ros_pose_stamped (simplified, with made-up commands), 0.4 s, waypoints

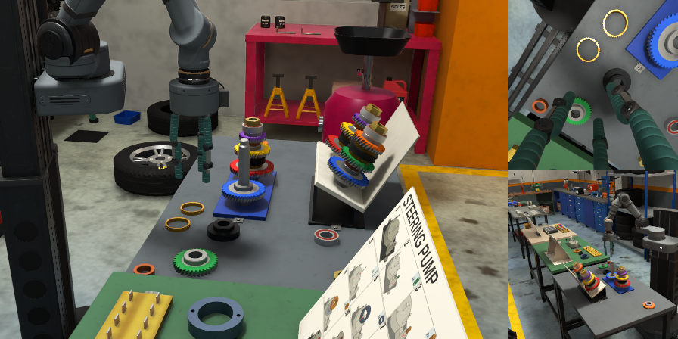R 310 -321 127, 0 0 -100, 45 89 0, 56. Base. Camera 216 -1430 583, 18 91 -38, 98 -19 2
pose: {position: {x: 0.3097, y: -0.3208, z: 0.1270}, orientation: {x: -0.233, y: -0.972, z: -0.002, w: 0.002}}
gripper: {position: 0.0558}
base: {forward: 0.0000, left: 0.0000, turn_left: 0.000}

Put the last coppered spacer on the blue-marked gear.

pose: {position: {x: 0.2156, y: -0.4269, z: 0.0414}, orientation: {x: -0.233, y: -0.972, z: 0.001, w: 0.001}}
base: {forward: 0.0000, left: -0.0002, turn_left: 0.000}
